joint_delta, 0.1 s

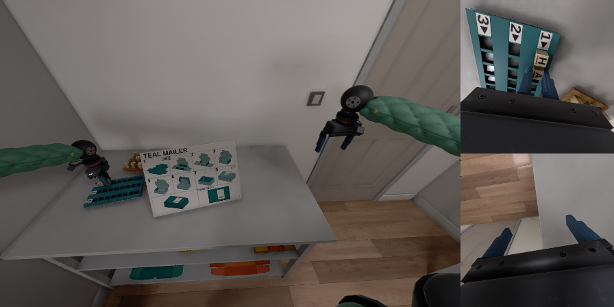R joints 59 82 -52 119 -90 98 -144, 601 -516 1082, 0 0 -100, 0 100 0, 110. L joints 97 62 -122 88 -86 64 119, 786 561 844, 0 0 -100, 100 10 0, 19. Torso joints 706. Base. Camera 146 -13 1477, 77 -12 -63, -15 -99 0

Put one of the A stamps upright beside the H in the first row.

L500500500500500501500514 B500500500
